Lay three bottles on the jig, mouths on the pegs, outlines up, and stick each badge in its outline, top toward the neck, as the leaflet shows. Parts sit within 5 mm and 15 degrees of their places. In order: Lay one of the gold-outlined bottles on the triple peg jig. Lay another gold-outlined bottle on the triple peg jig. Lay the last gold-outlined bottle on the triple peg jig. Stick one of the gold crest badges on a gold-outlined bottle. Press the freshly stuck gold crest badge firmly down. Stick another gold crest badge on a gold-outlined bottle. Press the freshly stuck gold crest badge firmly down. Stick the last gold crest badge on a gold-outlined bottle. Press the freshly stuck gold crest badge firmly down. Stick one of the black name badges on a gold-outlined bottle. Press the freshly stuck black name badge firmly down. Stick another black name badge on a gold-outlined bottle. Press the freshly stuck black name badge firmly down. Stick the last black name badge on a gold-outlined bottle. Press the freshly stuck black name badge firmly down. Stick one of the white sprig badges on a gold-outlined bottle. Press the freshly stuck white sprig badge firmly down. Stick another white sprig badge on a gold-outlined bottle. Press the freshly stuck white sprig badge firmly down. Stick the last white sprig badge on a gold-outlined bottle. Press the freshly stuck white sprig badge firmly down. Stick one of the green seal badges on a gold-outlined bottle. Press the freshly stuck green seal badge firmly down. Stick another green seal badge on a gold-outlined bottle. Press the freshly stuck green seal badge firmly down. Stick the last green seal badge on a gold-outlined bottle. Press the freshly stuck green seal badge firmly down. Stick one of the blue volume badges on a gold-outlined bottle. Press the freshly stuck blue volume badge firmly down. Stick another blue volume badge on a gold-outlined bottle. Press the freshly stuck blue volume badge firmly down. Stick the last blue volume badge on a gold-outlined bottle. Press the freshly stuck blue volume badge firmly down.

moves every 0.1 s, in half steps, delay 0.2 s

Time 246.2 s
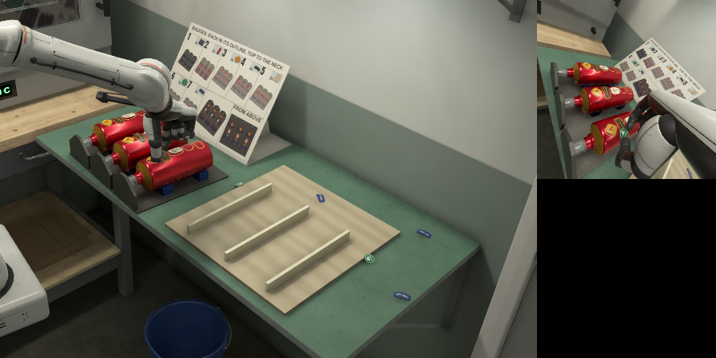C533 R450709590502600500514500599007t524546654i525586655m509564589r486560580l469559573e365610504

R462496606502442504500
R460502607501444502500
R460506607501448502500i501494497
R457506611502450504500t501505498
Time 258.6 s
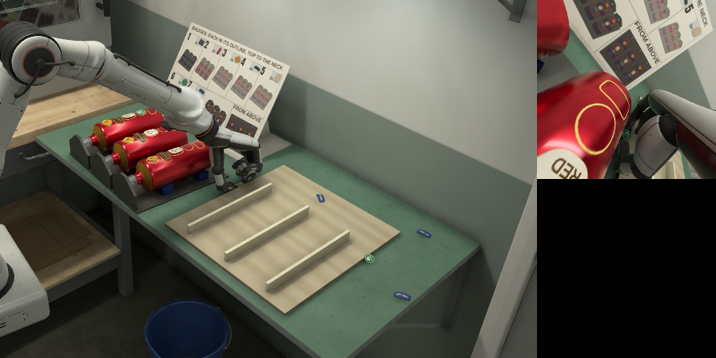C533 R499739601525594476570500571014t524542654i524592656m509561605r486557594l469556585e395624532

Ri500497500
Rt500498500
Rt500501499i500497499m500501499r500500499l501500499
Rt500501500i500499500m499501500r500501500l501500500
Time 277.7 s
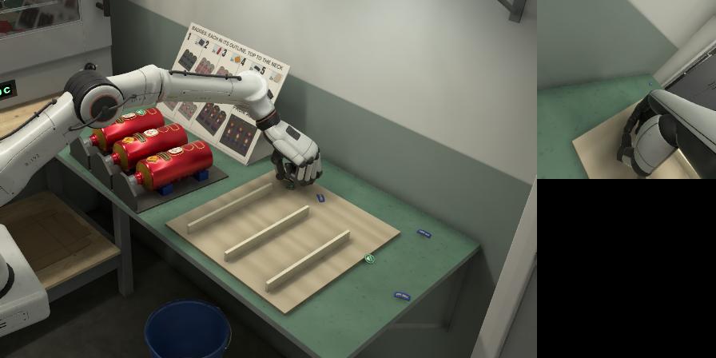C533 R536737602502600499595498468000t525554653i526577656m509562604r486557593l469555584e420653547

hold
R497484499500504500500i500501500l500500501
R496468495500510500500t500497500i499503500
R488456493500530500500t500492500i499508500
R480456490500546500500t500486500i498513500
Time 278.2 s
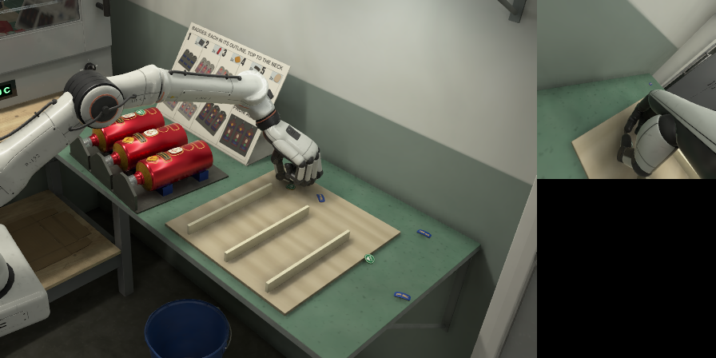C533 R536736602502600499594498467000t524554655i526580657m509561605r486557594l470556584e420653548

R476470491500542500500t500486502i498513500
R477486489498530501500t500491501i499508500
R484502490496516502500t500497500
R493508494
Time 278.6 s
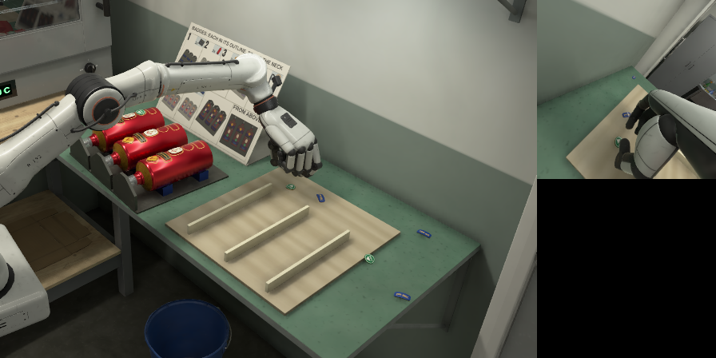C533 R533727601502600500582498443014t524541655i524592657m508561605r486557594l470556585e420657551

R496508497499502503500t500500499
hold
hold
hold
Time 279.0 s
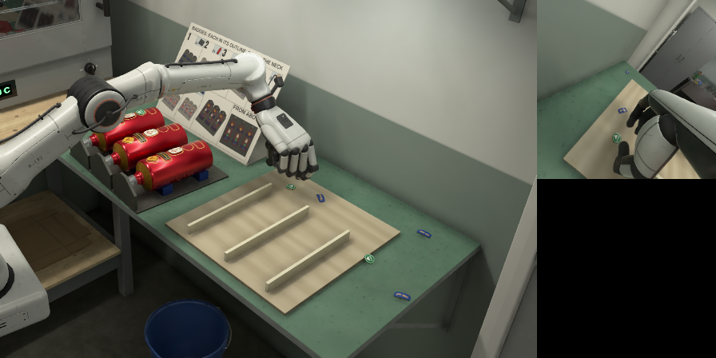C533 R531728600502600499578498437019t524538655i524595657m508561605r486557594l470556585e421659552

hold
R499506498500494500500
R501518497500488500500
R505534496502486499500
R505544496501486497500
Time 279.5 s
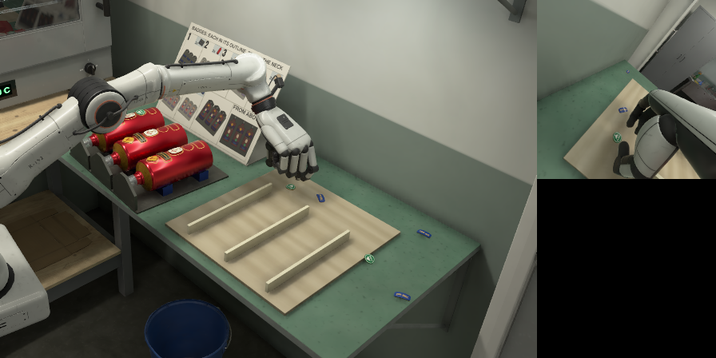C533 R531729600501600499579498439020t524538654i524595657m508561605r486557594l470556585e421659552

R501538497502490499500
R499526498
hold
R498506496500500500500
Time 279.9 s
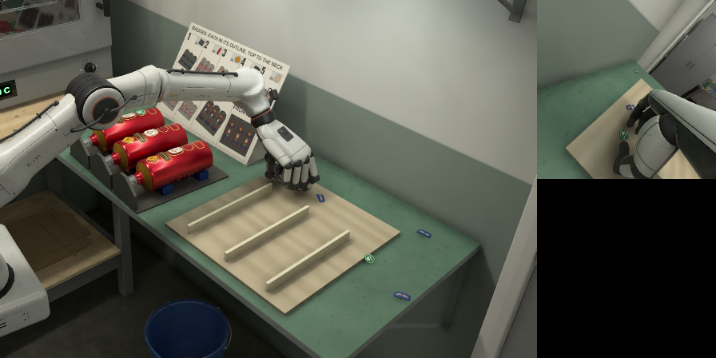C533 R532738600501600499585498447020t524538654i524595657m508561605r486557594l470556585e420656550

hold
Rt500503501i500498501
Rt500505501i500496501
hold
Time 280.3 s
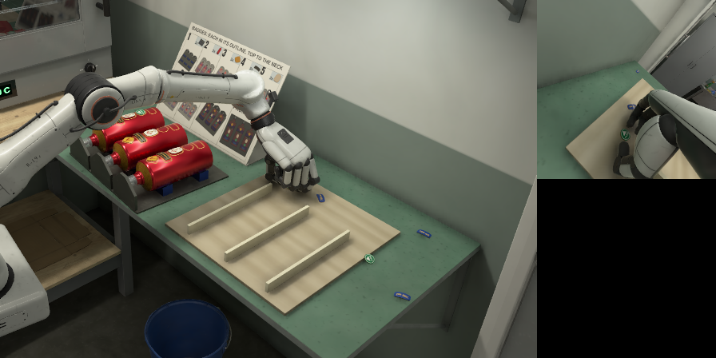C533 R532738600502600499585498447019t524538654i524594656m508561605r486557594l470556585e420656550

Rt500503500i500495500
Rt500502500i500495500
hold
Rt500502500i500496501
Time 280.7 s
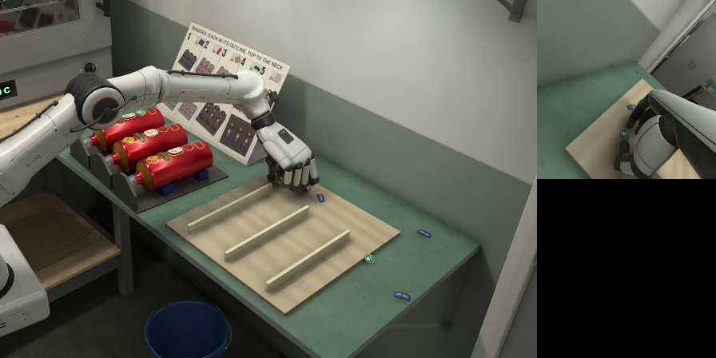C533 R533738599502600499585498447012t524542655i525591656m508561605r486557594l470556585e420656550

Rt500503500
hold
Rt500501499i500498499
Rt501505497i501493497m500501497r500501497l500500497
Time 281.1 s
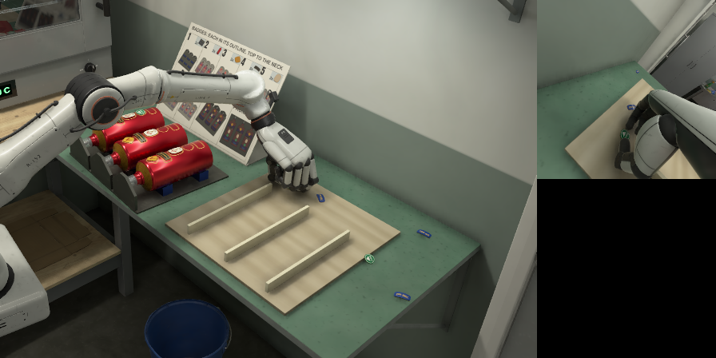C533 R533738599502600499585498447008t524545655i525588656m508561605r486557594l470556585e420656550

Rt501510496i502489496m501500495r500500496l501500496
R496504500i502489496r500500496l501501496
Rm500500495r500500496l501501496
R496506500m500500496r500500496l501501496
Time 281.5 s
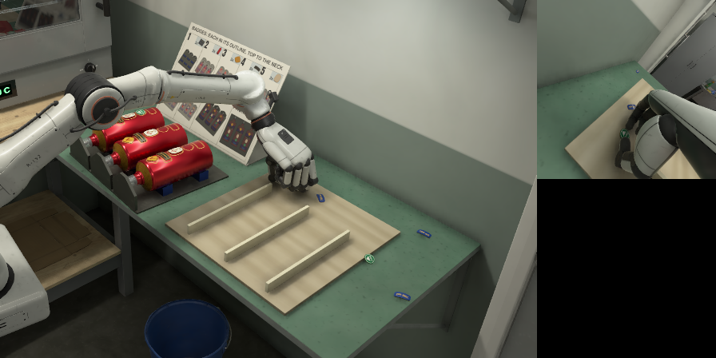C533 R533738599502600499585498447006t524546654i525586656m509561601r486557591l470556582e420656550

Rt501508497i501492497m500500496r500500496
Rt501506498i501493498m500500496r500501496l500501497
R496504500m500500496r500501496l500501497
R496500500t501505498i501494498m500500496r499501496l500501497
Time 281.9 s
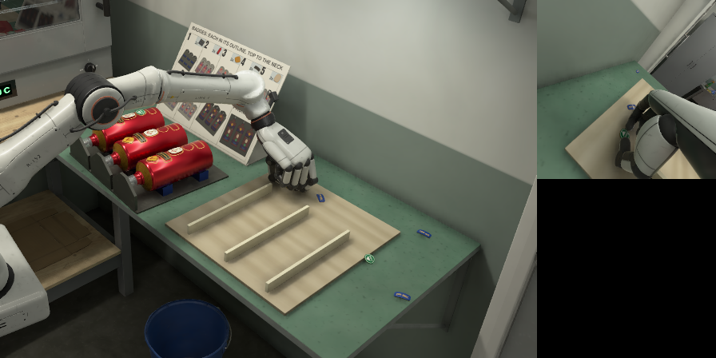C533 R533738599502600499585498447006t524546654i525586656m509561596r486557586l470557577e420656550

R496494500m500501497r499501496l500501497
R497488499t501503499i501497499m500501497
R498484496t500501499i500498499m500502499r500502499l500501500
R495482494m500501502r500501502l501499502
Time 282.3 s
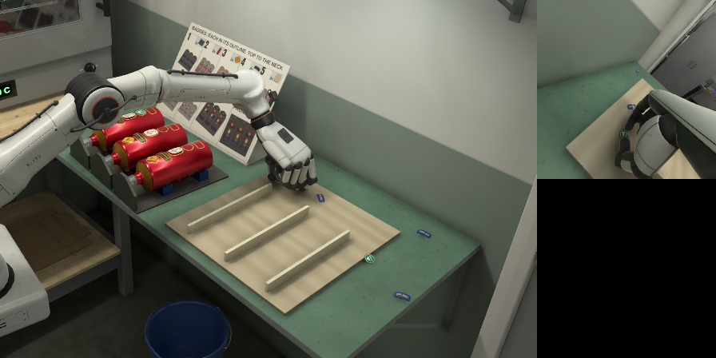C533 R532738600502600499585498447007t525546654i525586656m509562591r486558581l469559573e420656550

R484466490m500500505r500501503l501499503
R473448484t500502500r500500503l501499503
R460454477
R456474472m500500502r500499502l500499502
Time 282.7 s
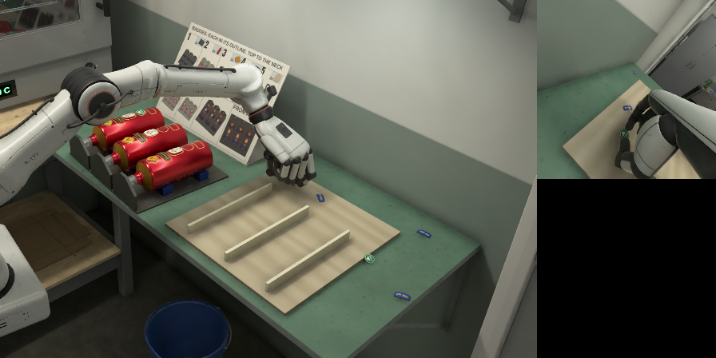C533 R530732598502600499585498447007t525546654i525586656m509563594r486559583l470558575e418652549

R463488478
R478494486
R489498492
hold
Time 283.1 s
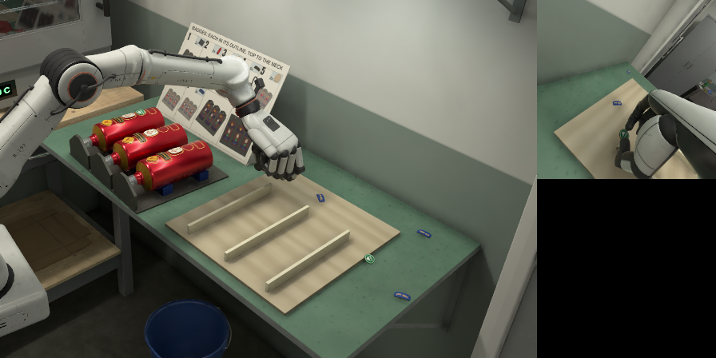C533 R522727594502600500585498447007t525546655i525586656m509563596r486558586l469557578e411641544

hold
hold
B502497500
B506490500
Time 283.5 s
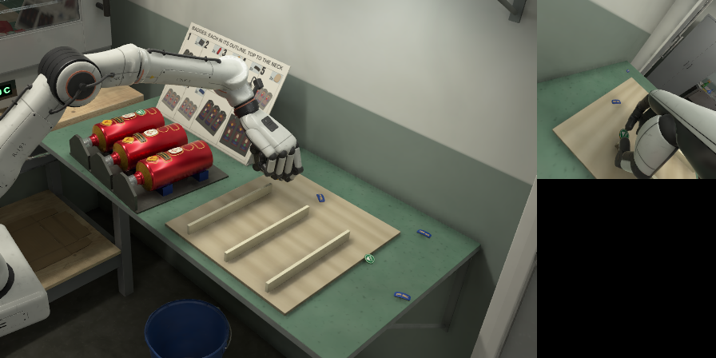C533 R521727593502600499585498447007t525546655i525586656m509563596r486558586l469557578e411640543

B513479500
B520469500
R503500496 B525460501
B529454501
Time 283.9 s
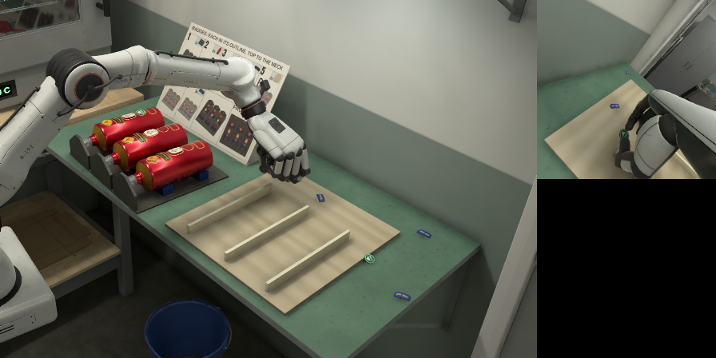C533 R528727591502600499585498447007t525546655i525586656m509563596r486558586l469557578e416640541

B532450500
B533448500
B533448500
B530452500
